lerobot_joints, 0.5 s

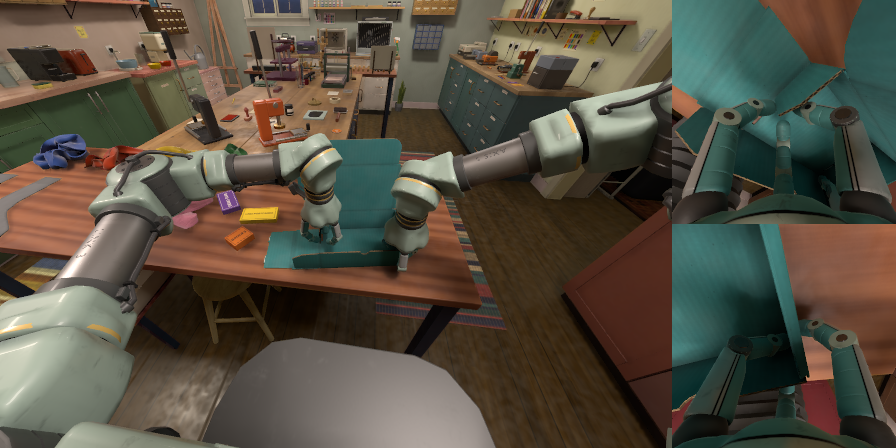R joints 118 18 -128 110 -100 67 8, 486 -93 22, 15 -5 -99, -54 -84 -4, 14, tips 0 1 139, 21 11 148, -14 14 145. L joints 90 28 -86 105 -135 113 36, 512 103 42, 16 1 -99, 99 -6 16, 22, tips 0 19 146, 16 -10 147, -16 -10 146. Torso joints 288. Base. Camera 109 13 469, 72 11 -68, 14 -99 0
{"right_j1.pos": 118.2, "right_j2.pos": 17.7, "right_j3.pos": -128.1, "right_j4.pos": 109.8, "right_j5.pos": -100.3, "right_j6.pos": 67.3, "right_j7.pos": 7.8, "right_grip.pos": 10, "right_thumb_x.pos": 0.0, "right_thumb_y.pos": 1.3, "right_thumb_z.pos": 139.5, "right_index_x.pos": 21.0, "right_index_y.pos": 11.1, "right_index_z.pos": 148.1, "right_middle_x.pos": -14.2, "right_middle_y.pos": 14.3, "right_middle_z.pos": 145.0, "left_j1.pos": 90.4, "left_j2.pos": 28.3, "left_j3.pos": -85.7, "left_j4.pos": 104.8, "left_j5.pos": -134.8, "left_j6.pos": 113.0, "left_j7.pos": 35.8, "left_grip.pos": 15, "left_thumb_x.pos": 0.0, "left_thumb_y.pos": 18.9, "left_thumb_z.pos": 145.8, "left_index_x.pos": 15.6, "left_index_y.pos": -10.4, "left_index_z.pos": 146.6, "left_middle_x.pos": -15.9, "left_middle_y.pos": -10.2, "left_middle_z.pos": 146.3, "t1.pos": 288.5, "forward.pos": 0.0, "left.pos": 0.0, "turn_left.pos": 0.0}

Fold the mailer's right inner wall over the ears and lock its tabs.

{"right_j1.pos": 118.0, "right_j2.pos": 17.7, "right_j3.pos": -128.1, "right_j4.pos": 109.6, "right_j5.pos": -100.2, "right_j6.pos": 67.3, "right_j7.pos": 7.7, "right_grip.pos": 0, "right_thumb_x.pos": 0.0, "right_thumb_y.pos": 5.3, "right_thumb_z.pos": 137.1, "right_index_x.pos": 14.9, "right_index_y.pos": 7.7, "right_index_z.pos": 145.9, "right_middle_x.pos": -12.2, "right_middle_y.pos": 10.4, "right_middle_z.pos": 143.8, "left_j1.pos": 93.9, "left_j2.pos": 27.1, "left_j3.pos": -76.8, "left_j4.pos": 101.2, "left_j5.pos": -127.0, "left_j6.pos": 121.0, "left_j7.pos": 49.8, "left_grip.pos": 14, "left_thumb_x.pos": 0.0, "left_thumb_y.pos": 17.9, "left_thumb_z.pos": 146.9, "left_index_x.pos": 15.9, "left_index_y.pos": -8.6, "left_index_z.pos": 146.9, "left_middle_x.pos": -15.8, "left_middle_y.pos": -8.5, "left_middle_z.pos": 146.6, "t1.pos": 288.6, "forward.pos": -0.1, "left.pos": 0.0, "turn_left.pos": 0.0}
